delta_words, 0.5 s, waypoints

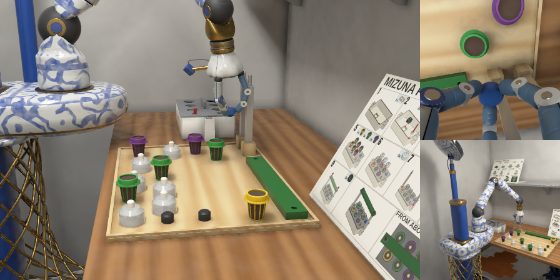R 50 250 1158, 12 99 12, 48 -16 86, 24, tips 0 -19 146, 17 10 146, -19 11 146. Base. Camera 394, 0 28 96, 100 0 0

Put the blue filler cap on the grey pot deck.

R left 30 up 110 away 30 tipaway 0 close 15t500511495i487492493m513493494
